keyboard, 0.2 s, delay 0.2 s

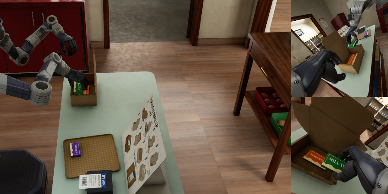R -335 1188 1650, 1 99 16, 99 -3 11, 47, tips 14 15 124, 21 77 125, 4 77 125, -13 77 122, -28 90 109. L -439 1141 1918, 23 89 -39, -66 44 61, 36, tips 15 -21 125, 21 -72 125, 4 -72 125, -13 -72 121, -28 -75 109. Base. Camera 2054, 2 60 80, 100 -4 0

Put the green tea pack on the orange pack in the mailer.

R> a1 f3 w28 x15 thumb 2 0 0
